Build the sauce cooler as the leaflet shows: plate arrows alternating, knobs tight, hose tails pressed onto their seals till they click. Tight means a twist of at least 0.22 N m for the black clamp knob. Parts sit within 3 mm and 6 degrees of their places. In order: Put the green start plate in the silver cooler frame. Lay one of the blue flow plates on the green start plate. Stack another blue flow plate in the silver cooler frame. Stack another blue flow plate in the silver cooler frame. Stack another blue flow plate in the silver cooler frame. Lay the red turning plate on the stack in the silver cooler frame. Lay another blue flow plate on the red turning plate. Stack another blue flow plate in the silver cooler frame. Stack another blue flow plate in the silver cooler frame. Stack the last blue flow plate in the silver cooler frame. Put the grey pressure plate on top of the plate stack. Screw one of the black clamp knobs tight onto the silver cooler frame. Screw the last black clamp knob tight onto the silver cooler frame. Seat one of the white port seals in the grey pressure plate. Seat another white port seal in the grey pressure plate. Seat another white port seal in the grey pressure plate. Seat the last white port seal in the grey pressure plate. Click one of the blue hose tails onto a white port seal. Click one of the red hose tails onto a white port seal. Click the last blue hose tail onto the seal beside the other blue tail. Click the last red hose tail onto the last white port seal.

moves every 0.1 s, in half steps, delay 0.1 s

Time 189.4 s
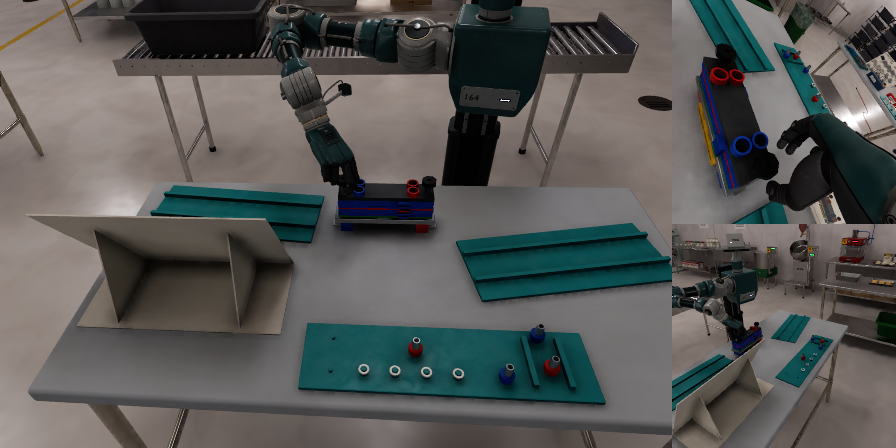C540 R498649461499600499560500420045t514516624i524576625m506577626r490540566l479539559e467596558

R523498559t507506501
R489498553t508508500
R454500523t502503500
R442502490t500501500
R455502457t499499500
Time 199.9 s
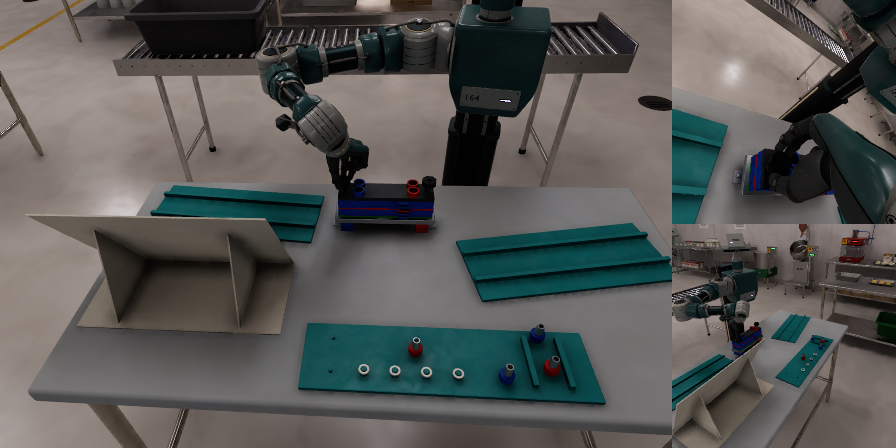C540 R499650465500600500546500589027t515528625i524569626m506570626r490540566l479539559e464605516

R503500500500526500500t503528489i498483495m499484494l501500497
R503498500499568502500t503526490i498485495m500485494r500500497
R503498502499600502500t504527489i497483494m500485494r500500497l501501498
R503500502497610500500t506531487i496481494m500484493l500501498
R504498501497610500500t509535484i496481493m499482492r500500497l500500498
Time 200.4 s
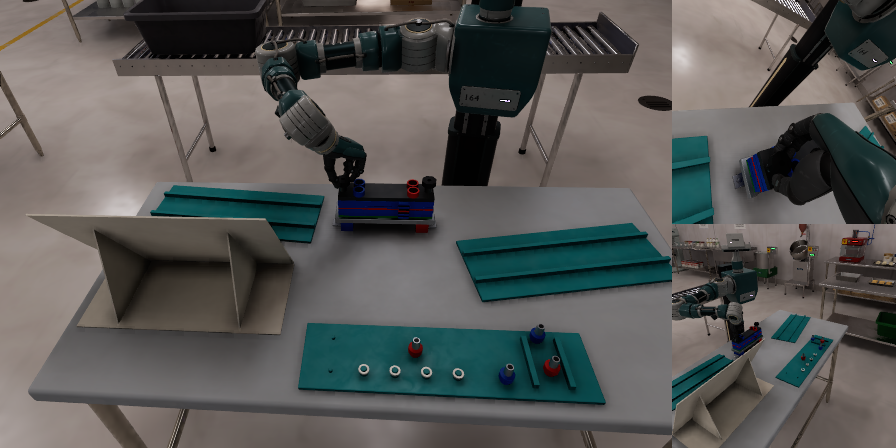C540 R499650466499600500583500556023t511529624i525567625m506567625r491540561l479540555e463605524

R504498501497610500500t511537483i496480493m499481492l500500498
R504498501497610500500r500501497l500501498
R504498498497610500500l500501498
R504498498497610500500t514537483r499501498
R503498500497610500500
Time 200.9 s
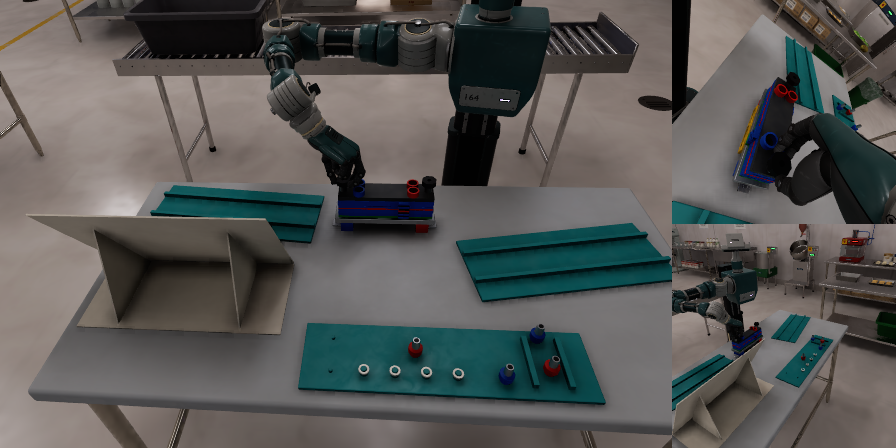C540 R499650466499600500593501463021t507529623i525565625m506567625r491541557l479541552e465600549

R504498498497584500500t518537482r499501499l500501499e522482569
R502498497498542499500
Rt523537482r500502499
hold
Rt524538482
